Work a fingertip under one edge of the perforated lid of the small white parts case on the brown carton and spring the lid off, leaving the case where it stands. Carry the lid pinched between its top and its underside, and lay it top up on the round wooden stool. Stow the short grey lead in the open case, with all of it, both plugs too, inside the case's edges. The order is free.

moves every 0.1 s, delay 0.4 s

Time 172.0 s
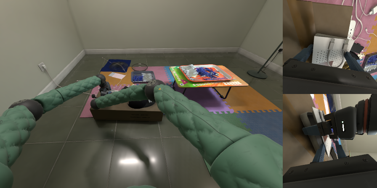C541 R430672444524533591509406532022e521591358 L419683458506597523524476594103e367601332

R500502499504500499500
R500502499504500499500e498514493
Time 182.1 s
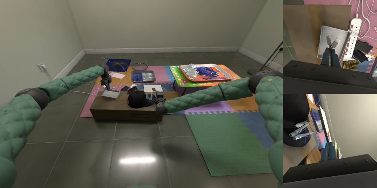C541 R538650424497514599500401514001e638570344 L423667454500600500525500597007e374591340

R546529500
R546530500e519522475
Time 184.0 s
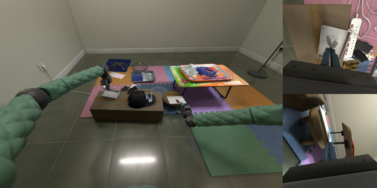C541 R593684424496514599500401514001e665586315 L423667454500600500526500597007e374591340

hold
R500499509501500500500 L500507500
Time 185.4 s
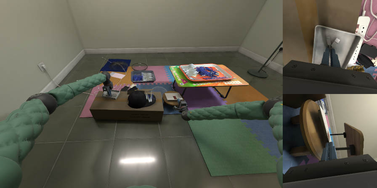C541 R592690443495513599501401513001e655591325 L423685455500600499526500597007e380599340

hold
R501498500
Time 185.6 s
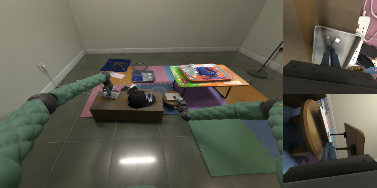C541 R593691444495513599500401513001e654592325 L423686455500600500526500597007e380599340

hold
hold
R500498499501500500500
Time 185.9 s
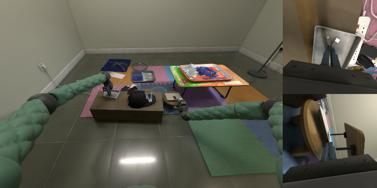C541 R593691444496513599500401513001e654592325 L423686455500600500526500597007e380599340

hold
R500498500500500499510 L500499499500500500509
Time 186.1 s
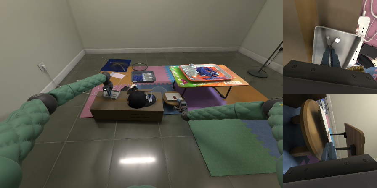C541 R593691444496513599500401513001e654592325 L423686455500600500526500597007e380599340

R499496501496500499508 L500498499
R499495501492500500512 L500498500500500500525
R500494502487500500500e502482504 L500497500
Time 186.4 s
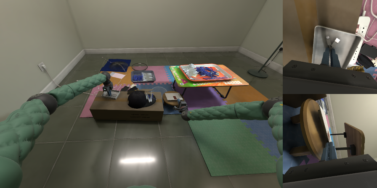C541 R593691444496512599501401512001e654592325 L423686455500600500526500597007e380599340

R501494502483500499513e501476507
R500495502481500499500e501477506
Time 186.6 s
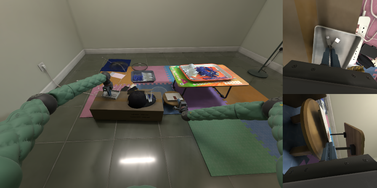C541 R593691444496513599500401513011e654591325 L423686455500600499526501597012e380599340

R499499501481500499500e501486503 L499497499
R499501501481500499500 L500490499
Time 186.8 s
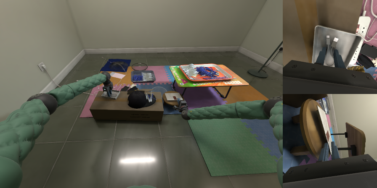C541 R593690444496518598500402518011e655590325 L423686455500600499526501597032e380599340

R500500501481500499500e492478513 L500480500
R500498500482500499500e491479513 L499469499
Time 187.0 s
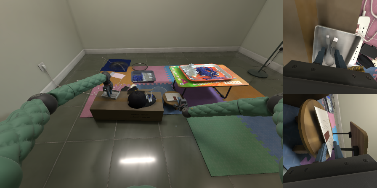C541 R593690444496529596499404529024e656584326 L423686455500600499526501597032e380599341

R500500497484500499503e490484513 L497463497500500500509
R500498493489500500500e495489507 L492460494e486485496
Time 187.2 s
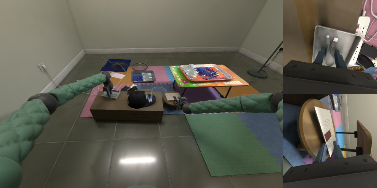C541 R593690445496542591499409542024e657580326 L423686455500600499526501597032e380599340

R501496486493500500508e502495499 L485461489500500500515e481484494
R502490475496500500500e513501487 L477460485
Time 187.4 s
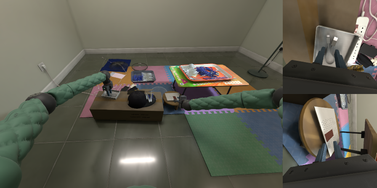C541 R593690445496554584498416554024e656575328 L423682455500600499525501597032e379598340

R501482467498500500508e521501478 L472464481500500500512
R502476459 L470466479
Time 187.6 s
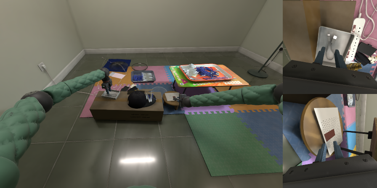C541 R593690444497565576498424565024e655569330 L422672454500600500526500597041e373592339

R502471455500500500507 L472468480500500499505
R502471454e528496465 L478477484
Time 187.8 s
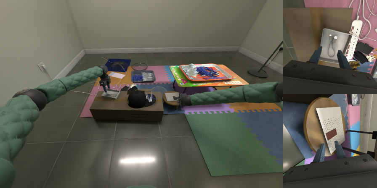C541 R593690442496568573498427568032e657569329 L420666453500600500525500597053e370590338

R502473458500500500503e525499466 L485485490
R502479466e518499474 L493492495
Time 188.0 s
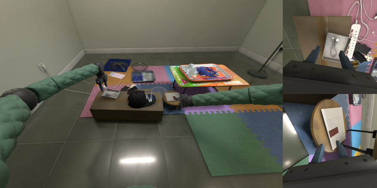C541 R593687435497569572498428569040e662568323 L414659449499600500525500597065e363586334

R501484477
R500491488
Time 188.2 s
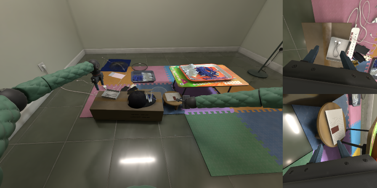C541 R594680424497569572498428569047e671566312 L407651444500600500525499597070e354583328

hold
L500499499
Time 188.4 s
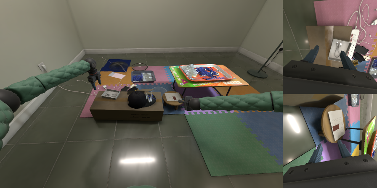C541 R594675415497569572498428569050e676565306 L404648442500600500525500597070e352582327

hold
hold
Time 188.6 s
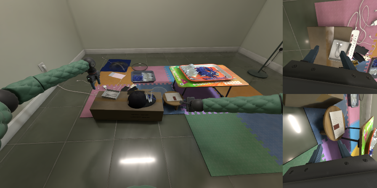C541 R594672412497569572498428569050e677565304 L404648442500600500525500597070e353582327

hold
L500498500
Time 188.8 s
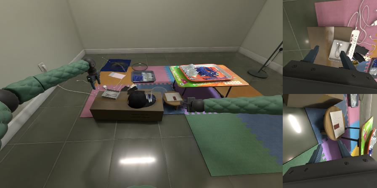C541 R594672411497569572498428569050e677564303 L404648442500600500526500597070e353582327

hold
hold
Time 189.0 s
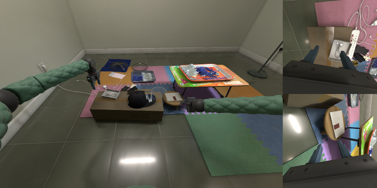C541 R595672411497569572498428569050e678564303 L404648442500600500526500597070e353582327

hold
hold
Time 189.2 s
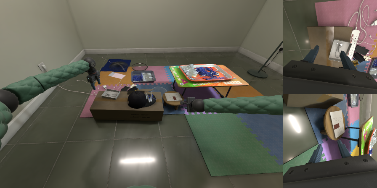C541 R595672411497569572498428569050e677564303 L404648442500600500526500597070e353582327

hold
hold
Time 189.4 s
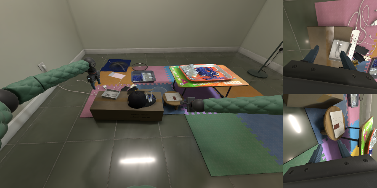C541 R594672411497569572498428569050e677564303 L404648442500600500525500597070e353582327

hold
hold
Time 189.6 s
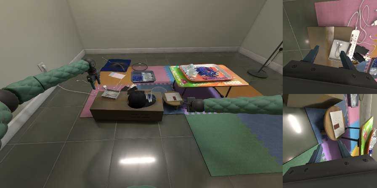C541 R594672411497569572498428569050e677564303 L404648442500600500525500597070e353582327

done
